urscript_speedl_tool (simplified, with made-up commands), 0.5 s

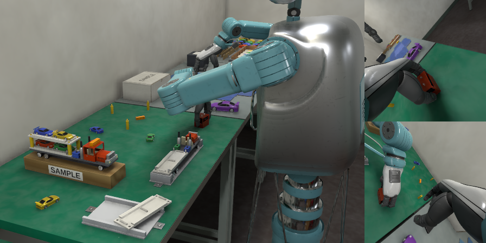R 97 420 1607, 0 100 0, -100 0 -5, 31, tips 15 15 124, 15 79 125, 6 44 74. L 81 568 1495, 0 100 0, -53 0 -85, 45, tips 15 -17 124, 24 -76 125, 6 -76 125. Base. Camera 589, 0 36 93, 100 -1 0

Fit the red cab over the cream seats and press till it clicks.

right: speedl(in_tool([0.000, 0.000, 0.000, 0.00, 0.00, 0.00]), a=5)
right: rq_move(171)
right: set_thumb([0.000, 0.000, 0.000])
right: set_index([0.000, 0.000, 0.000])
right: set_middle([0.000, 0.000, 0.000])
left: speedl(in_tool([0.000, 0.000, 0.000, 0.00, 0.00, 0.00]), a=5)
left: rq_move(175)
left: set_thumb([0.000, 0.000, 0.000])
left: set_index([0.000, 0.000, 0.000])
left: set_middle([0.000, 0.000, 0.000])
set_base([0.013, -0.091, 0.572])
